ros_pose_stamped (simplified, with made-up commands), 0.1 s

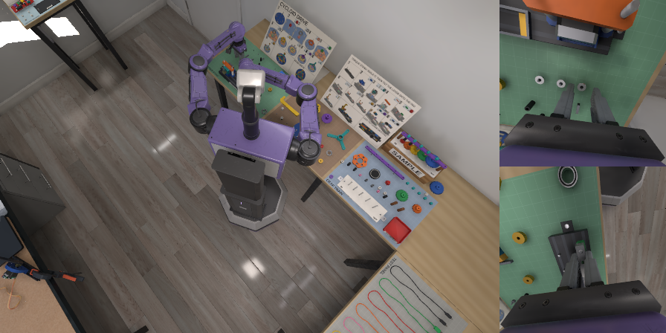R 427 158 59, 0 0 -100, -88 48 0, 13. L 652 295 41, 0 0 -100, 47 88 0, 33. Base. Camera -390 -181 1374, 28 13 -95, 33 -94 -4
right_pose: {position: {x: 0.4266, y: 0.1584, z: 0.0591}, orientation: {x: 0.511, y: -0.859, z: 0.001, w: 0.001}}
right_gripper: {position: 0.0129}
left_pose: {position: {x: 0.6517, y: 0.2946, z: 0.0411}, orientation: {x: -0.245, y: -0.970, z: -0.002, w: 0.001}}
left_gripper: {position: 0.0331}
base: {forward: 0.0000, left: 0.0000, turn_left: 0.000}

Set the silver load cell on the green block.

right_pose: {position: {x: 0.4258, y: 0.1581, z: 0.0545}, orientation: {x: 0.511, y: -0.860, z: 0.001, w: 0.001}}
right_gripper: {position: 0.0069}
left_pose: {position: {x: 0.6517, y: 0.2947, z: 0.0410}, orientation: {x: -0.245, y: -0.970, z: -0.002, w: 0.001}}
base: {forward: -0.0001, left: 0.0000, turn_left: 0.000}
